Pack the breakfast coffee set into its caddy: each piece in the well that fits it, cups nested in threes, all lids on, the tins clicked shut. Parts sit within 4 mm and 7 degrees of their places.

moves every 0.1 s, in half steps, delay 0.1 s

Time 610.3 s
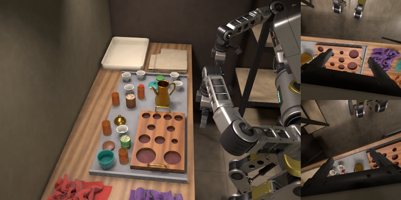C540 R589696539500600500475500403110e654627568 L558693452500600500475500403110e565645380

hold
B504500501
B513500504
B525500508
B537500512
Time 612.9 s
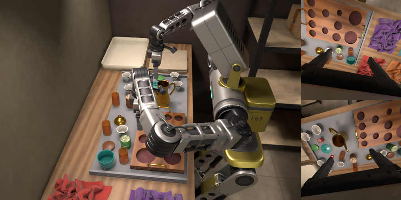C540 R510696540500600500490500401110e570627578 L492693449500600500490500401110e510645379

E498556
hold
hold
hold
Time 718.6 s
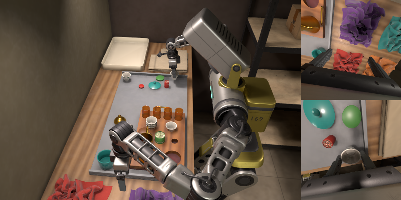C540 R541745604515599499510499599056e599666592 L479704389500600500490500401110e536661345

R489470399
R488476397
R488478397
R488480397
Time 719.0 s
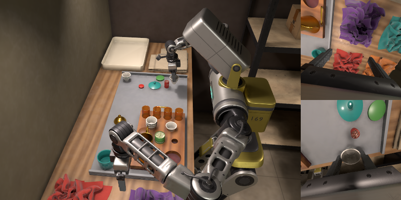C540 R538738582515599499510499599056e599666592 L479704389500600500490500401110e536661345

R488482397
R488482397
R488480397
R488480397
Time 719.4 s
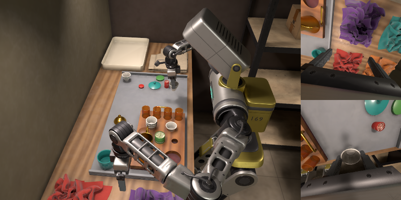C540 R536733559515599499510499599056e591670593 L479704389500600500490500401110e536661345

R488482397e412528494
R488482397e404522488
R488482397
R490484394
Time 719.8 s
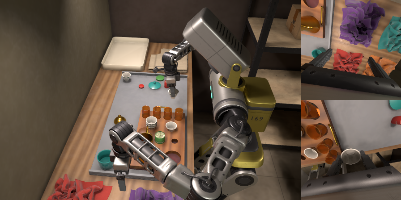C540 R533729536515599499510499599056e571676592 L479704389500600500490500401110e536661345

R490488394
R488492395
R488504397
R489520399
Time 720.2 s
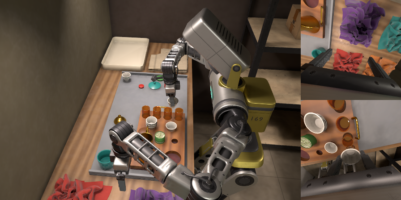C540 R531726513515599499510499599056e546682580 L479704389500600500490500401110e536661345

R492542414e435526434
R495564443e469536455
R497570470e493538477
R498562488
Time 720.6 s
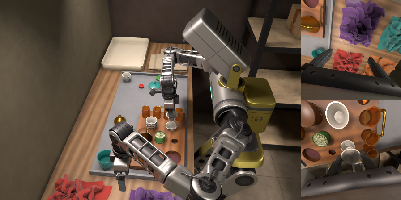C540 R529735494515599499510499599056e531689566 L479704388500600500490500401110e536661345

R499546498
R499530503
R501518502
R500508500
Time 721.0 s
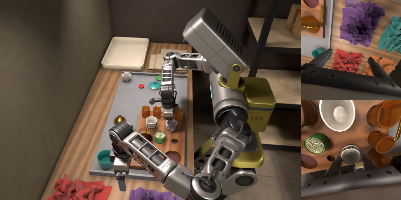C540 R529746493515599499510500599056e532694565 L479704389500600500490500401110e536661345

hold
hold
R500500500498500501512
hold
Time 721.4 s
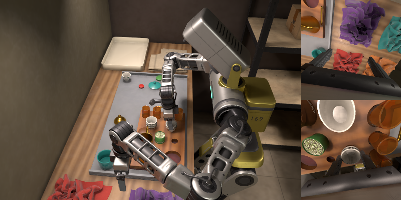C540 R529747493515599499510500599056e532695565 L479704389500600500490500401110e536661345

hold
hold
R500488500
R501470502
